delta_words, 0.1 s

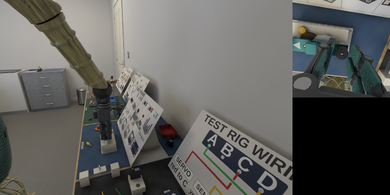R -198 422 630, -1 100 -1, 18 -1 -98, 34. Camera 520, 0 34 94, 100 -1 0

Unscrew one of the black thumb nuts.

R right 0 cw 27
